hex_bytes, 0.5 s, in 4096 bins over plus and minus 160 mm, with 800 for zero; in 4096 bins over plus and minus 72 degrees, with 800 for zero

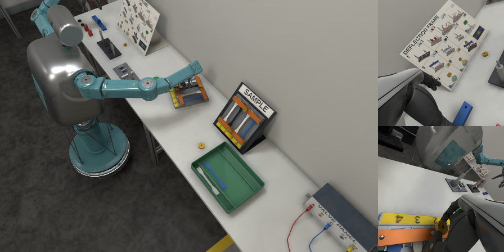R -72 1226 1086, 0 100 0, -93 0 38, 11, tips 18 29 106, 18 64 108, 6 45 62. L -678 1109 1720, 0 100 0, -96 0 -28, 96, tips 15 12 123, 21 -106 124, 4 -106 125. Base. Camera 1281, 0 83 56, 100 0 0

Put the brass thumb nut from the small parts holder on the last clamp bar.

7F97E28D0800800800FFF800800800800800800800800800800800800800800800000800800800800800800800800800800800800
